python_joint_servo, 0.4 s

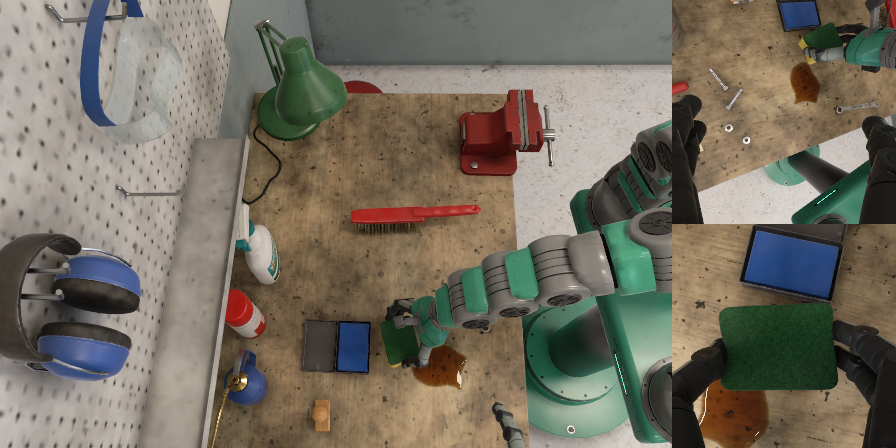R joints -10 5 -26 26 61 13 80, 614 41 965, 48 5 -88, 12 -99 0, 78, tips 0 -51 145, 12 43 147, -12 44 147. L joints 6 1 17 21 -5 27 56, 524 271 1163, 27 -44 -85, -44 -85 30, 126, tips 0 75 145, 12 -74 147, -12 -74 147. Camera 669 245 2079, 4 -39 -92, -99 9 -8
right.servo_j([-0.181, 0.081, -0.460, 0.449, 1.068, 0.233, 1.388])
right.gripper.move(0.078)
right.move_thumb(0.000, -0.051, 0.145)
right.move_index(0.012, 0.043, 0.147)
right.move_middle(-0.012, 0.044, 0.147)
left.servo_j([0.097, 0.014, 0.300, 0.370, -0.092, 0.465, 0.981])
left.gripper.move(0.126)
left.move_thumb(0.000, 0.075, 0.145)
left.move_index(0.012, -0.074, 0.147)
left.move_middle(-0.012, -0.074, 0.147)

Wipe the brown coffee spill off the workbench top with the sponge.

right.servo_j([-0.266, 0.097, -0.462, 0.464, 1.105, 0.208, 1.406])
right.gripper.move(0.063)
right.move_thumb(0.000, -0.049, 0.145)
right.move_index(0.012, 0.041, 0.147)
right.move_middle(-0.012, 0.041, 0.147)
